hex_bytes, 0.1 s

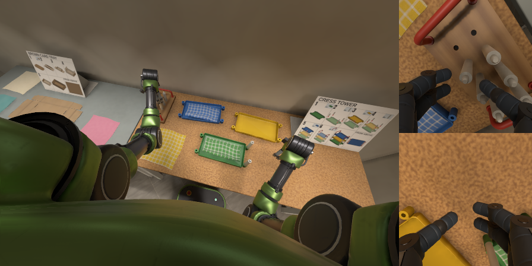R 452 723 247, 0 100 1, -74 0 -67, 20, tips 0 -19 145, 12 18 146, -12 18 146. L -289 719 639, 4 100 -7, -51 8 85, 37, tips 0 27 145, 12 -26 146, -12 -27 147. Base. Camera 845, 0 89 46, 100 0 0

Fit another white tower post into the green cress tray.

800800800800800800D7A8008008008008008008008008008017FE80A800800800B46800800800800800800800800800800800800
